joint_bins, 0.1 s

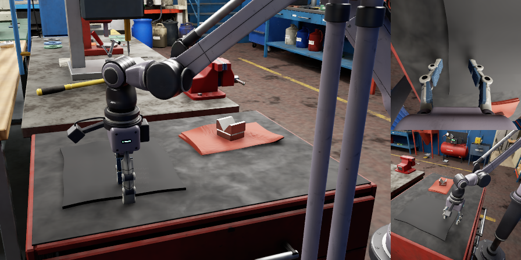R joints -44 38 128 -5 86 -44, 399 364 20, 11 -1 -99, 99 -2 11, 62. Camera -351 478 411, 89 -31 -34, -33 -94 0

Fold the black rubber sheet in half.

129 129 127 128 128 127 148
